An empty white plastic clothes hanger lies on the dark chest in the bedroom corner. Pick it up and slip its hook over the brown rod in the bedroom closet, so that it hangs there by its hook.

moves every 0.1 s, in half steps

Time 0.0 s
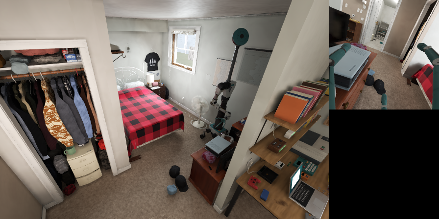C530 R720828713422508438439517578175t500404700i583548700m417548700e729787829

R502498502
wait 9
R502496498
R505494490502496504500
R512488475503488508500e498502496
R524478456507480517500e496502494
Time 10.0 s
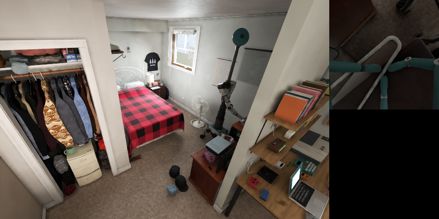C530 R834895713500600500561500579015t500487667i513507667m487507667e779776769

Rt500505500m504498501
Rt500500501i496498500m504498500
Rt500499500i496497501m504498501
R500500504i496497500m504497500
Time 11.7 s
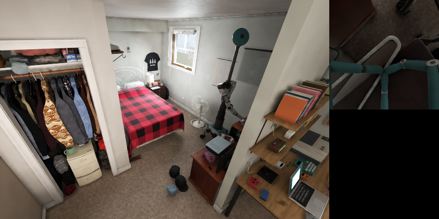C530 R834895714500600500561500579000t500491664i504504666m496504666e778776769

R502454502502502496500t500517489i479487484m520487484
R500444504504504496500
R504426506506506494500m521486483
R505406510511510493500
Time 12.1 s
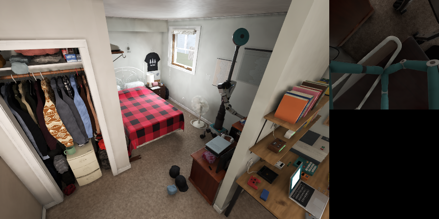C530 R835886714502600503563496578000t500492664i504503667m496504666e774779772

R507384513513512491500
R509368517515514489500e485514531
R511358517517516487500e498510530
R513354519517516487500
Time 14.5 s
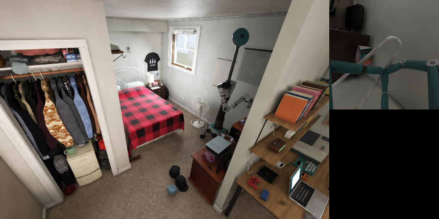C530 R858760746560569540572432509000t500492664i504503667m496504666e752772744

R532368555526522482500
R532370555524520482500
R532374553524520482500
R530384549521518484500
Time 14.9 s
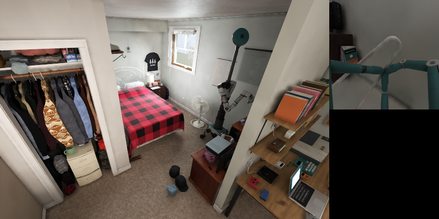C530 R864740754571558541566425492000t500492664i504503667m496504666e755769741

R525404540517516485500e545494510
R518428531513512489500e537496509
R511454519e523498508
hold
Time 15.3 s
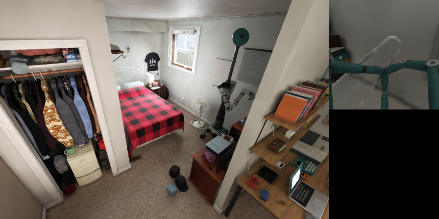C530 R867729758576551540561423483000t500492664i504503667m496504666e762768742

hold
R502496504
hold
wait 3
R502500504
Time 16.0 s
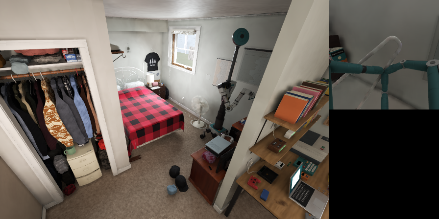C530 R867728758577551540561422482000t500492664i504503667m496504666e763768742

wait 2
E493498
E472492
E440482
E404471
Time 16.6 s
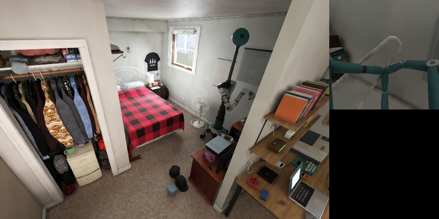C530 R867728758576551540561422482000t500492664i504503667m496504666e763768742

E375463
E356457
E350456
Ri480487484m520486483 E358458
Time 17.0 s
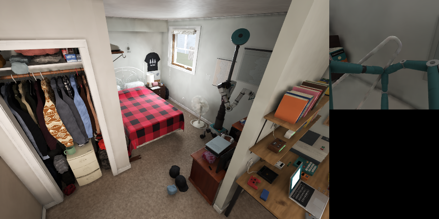C530 R867728758577551540561422482000t500492664i504503667m496504666e763768742

Ri479486483 E379464
Ri480486483m519486483 E411473
E447484
hold
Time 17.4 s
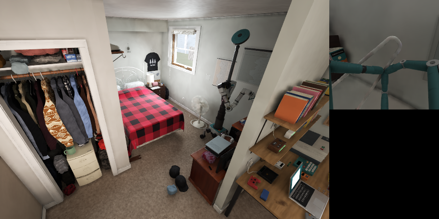C530 R867728758576551540561422482000t500491664i504503667m496504666e763768742

Ri481487483
Rm518486483
hold
Ri482486483
Rm517486483
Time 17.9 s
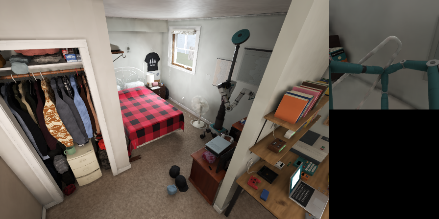C530 R867728758576551540561422482000t500491664i504503667m496504666e763768742

Rm518486483 B500499499
Ri481487483 B501495493
Rm519486483 B501488483
Ri480487483 B502480471
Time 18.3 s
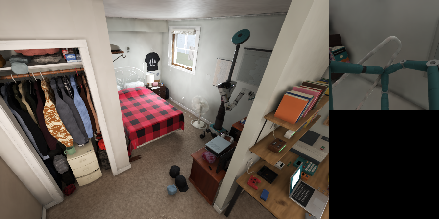C530 R864728755577551537560423480000t500492664i504503667m496504666e759768742

Rm520486483 B502471460
B502464450
Ri479487483 B502458441
Ri480487483m519486483 B502453433
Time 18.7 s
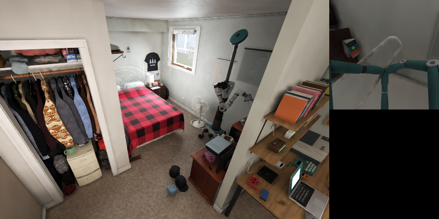C530 R838728735582551525557423472000t500492664i504503667m496504666e735768739

R497498503t500516490i479486483m521486483 B503449426
B502446421
B502443417
B502441416
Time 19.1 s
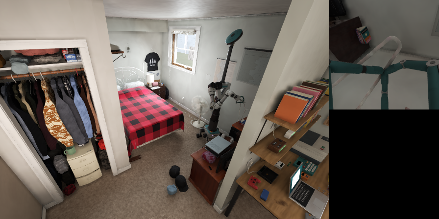C530 R796728714586551506549423460000t500492664i504503667m496504666e697768741

B502441416
B502443417
B502445420
B502448425
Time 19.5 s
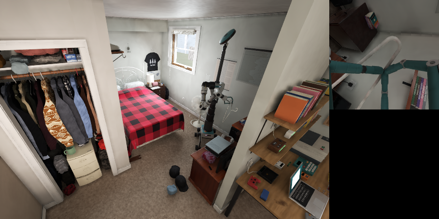C530 R747728704585550486538422449000t500492664i504503667m496504666e658768752

B502452431
B502457439
B502463447
B502470457
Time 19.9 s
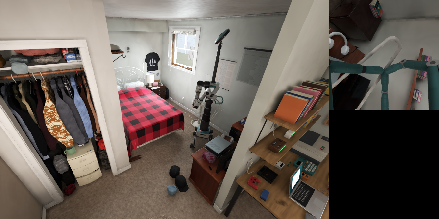C530 R712728703582550472529422444000t500492664i504503667m496504666e631768766

B501478468
B501486479
B501494490
B504498495
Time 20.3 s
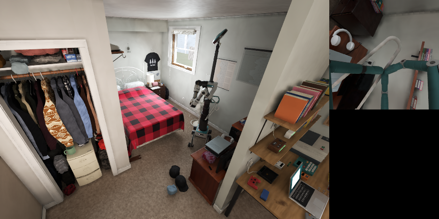C530 R701728704580551468526422442000t500492664i504503667m496504666e622768772

B509497493
B516493486
B523489479
B530485473
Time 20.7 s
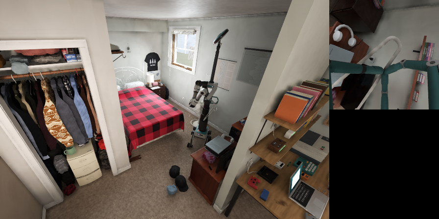C530 R692728698578551464523423441000t500492664i504503667m496504666e616768771

B537482467
B543480461
B548478456
B553476451
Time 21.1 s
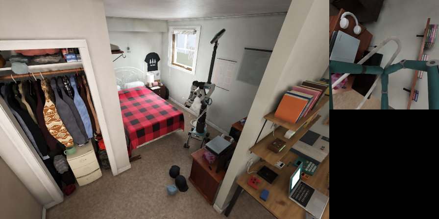C530 R663728687574551455516423439000t500492664i504503667m496504666e597768768

B557474448
B561472444
B564469441
B567468439
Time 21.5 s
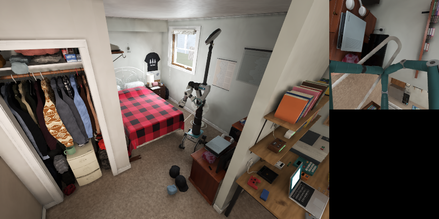C530 R622728675565551444506423437000t500492664i504503667m496504666e570768767

B568467438
B568467437
B568466437
B568467437
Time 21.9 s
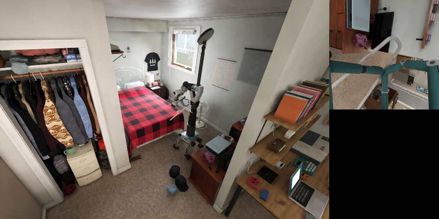C530 R573728672555551433495423437000t500492664i504503667m496504666e540768770

B567468438
B564469440
B561471444
B558472447
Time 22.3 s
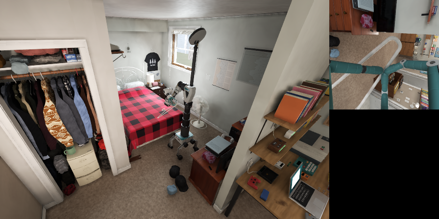C530 R529728676543551425484422439000t500492664i504503667m496504666e512768779

B554475451
B549477455
B544480460
B538482465
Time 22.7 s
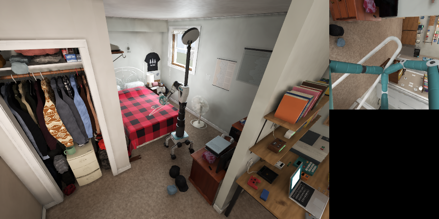C530 R496728684533551420477422441000t500492664i504503667m496504666e491768789

B532486471
B525489477
B518492483
B510495490
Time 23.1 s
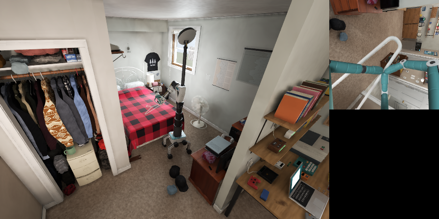C530 R481728690528551418473423443000t500492664i504503667m496504666e481768795

hold
hold
hold
hold
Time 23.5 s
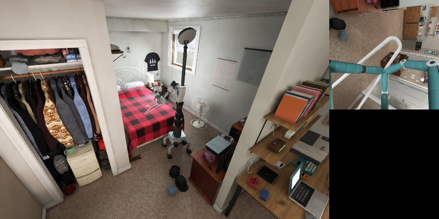C530 R481728689528551418473422443000t500492664i504503667m496504666e480768795

hold
hold
hold
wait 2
E510497
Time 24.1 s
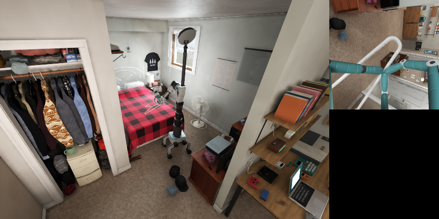C530 R480728690528551418473422443000t500492664i504503667m496504666e480768796

E532492
E564483
E597474
E627466
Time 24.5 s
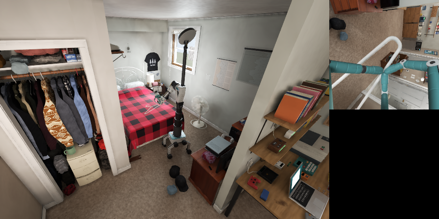C530 R480728690528551418473422443000t500492664i504503667m496504666e480768796

E648461
Ri480486483m520486483 E659458
E658458
E646461
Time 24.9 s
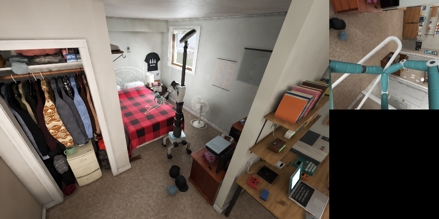C530 R480728690528551418473422443000t500492664i504503667m496504666e480768796

Rm519486483 E623467
E592475
Ri481487483 E556485
Rm518486483
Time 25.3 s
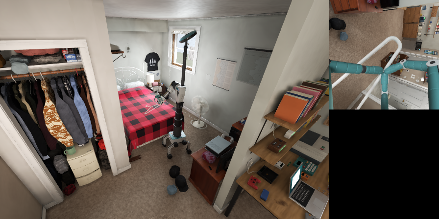C530 R480728690528551418473422443000t500492663i504503667m496504666e480768796

hold
Ri482486483
Rm517486483
hold
Ri483487483
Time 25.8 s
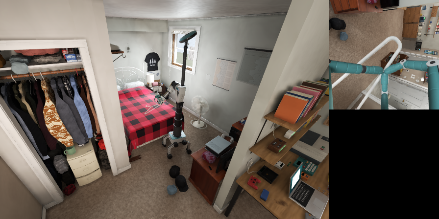C530 R480728690528551418473422443000t500492663i504503666m496504666e480768796

Ri482487483
Rm518486483 B503500503
Ri481487483m519486483 B510500508
B518500514
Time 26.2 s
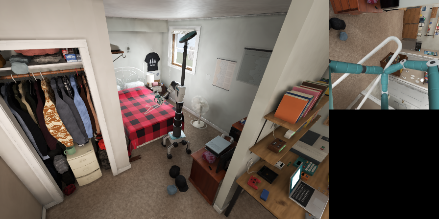C530 R480728688529551419474422443000t500492663i504503666m496504666e479768794

Ri480487483 B525501520
Rm520486483 B532501526
B540502531
Ri479486483 B546502536
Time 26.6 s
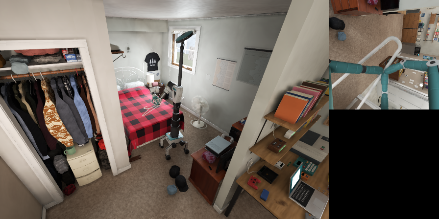C530 R473728677535551421479422441000t500492663i504503666m496504666e465768784

B552503541
B557503545
B562503549
B566503553
